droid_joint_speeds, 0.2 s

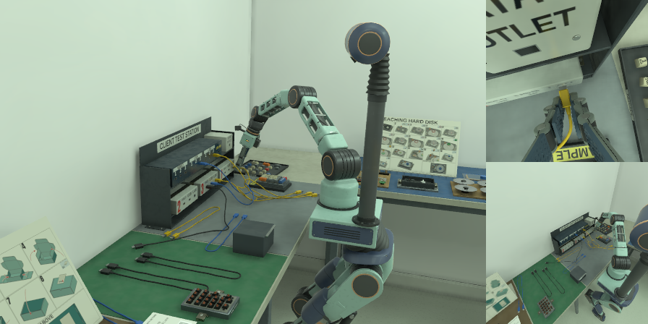R joints 50 52 8 64 12 50 -54, 570 -456 881, 36 1 -93, 2 -100 0, 12. Torso joints 295. Base. Camera -174 1665 1536, 31 -91 -27, -95 -33 2

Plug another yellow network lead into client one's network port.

[-0.04, 0.05, -0.01, -0.11, -0.01, 0.05, 0.04, 1.00, 0.000, 0.000, 0.000, 0.00]
